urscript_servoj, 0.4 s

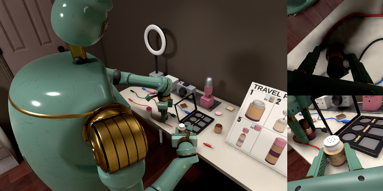R joints 2 4 -20 99 -129 48 -79, 446 15 27, 52 81 -27, 84 -54 0, 37. L joints 52 34 -65 102 92 -115 55, 438 159 20, 0 0 -100, 66 75 0, 60. Torso joints 332. Base. Camera 7 -514 704, 35 75 -56, 87 -48 -9
servoj([0.0419, 0.0628, -0.3421, 1.7215, -2.2496, 0.8457, -1.3772]) # right
rq_move(170) # right
servoj([0.9057, 0.5861, -1.1264, 1.7749, 1.6082, -2.0116, 0.9585]) # left
rq_move(115) # left
set_torso([0.332])
set_base([0.000, 0.000, 0.0000])

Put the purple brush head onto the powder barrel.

servoj([0.0428, 0.0623, -0.3422, 1.7184, -2.2490, 0.8454, -1.3783]) # right
rq_move(255) # right
servoj([0.9042, 0.5852, -1.1262, 1.7736, 1.6045, -2.0082, 0.9563]) # left
rq_move(208) # left
set_base([0.000, 0.000, -0.0005])
